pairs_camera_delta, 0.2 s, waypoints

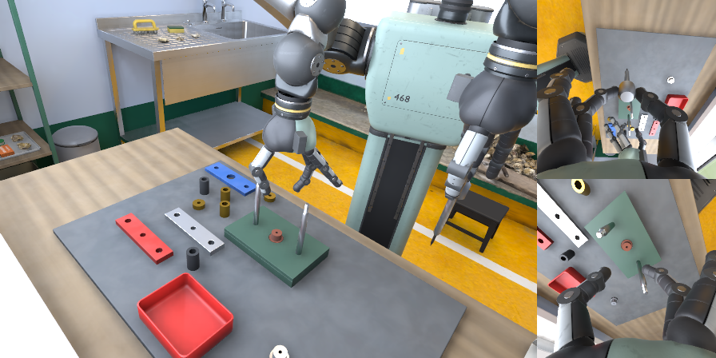R 26 13 657, -8 83 55, 95 -10 29, 45, tips 0 -32 145, 23 103 129, 0 30 146, -23 102 129. L 258 4 471, -10 84 54, -68 34 -65, 20, tips 0 21 145, 23 -78 145, 0 -17 146, -23 -78 145. Base. Camera 532, 8 -84 -54

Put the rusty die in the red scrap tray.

R: position x=-3 y=+36 z=+24 rotation rx=+0.0 ry=+0.0 rz=-0.1 grip=-9 thumb thumb_x=+0 thumb_y=+4 thumb_z=+0 index index_x=+0 index_y=+0 index_z=+0 middle middle_x=+0 middle_y=-5 middle_z=+0 ring ring_x=+0 ring_y=+0 ring_z=+0 | L: position x=+0 y=+0 z=+0 grip=-15 thumb thumb_x=+0 thumb_y=-13 thumb_z=-5 index index_x=+0 index_y=-1 index_z=+0 middle middle_x=+0 middle_y=+20 middle_z=-9 ring ring_x=+0 ring_y=-1 ring_z=+0 | base forward=+0 left=+0 turn_left=+0.0
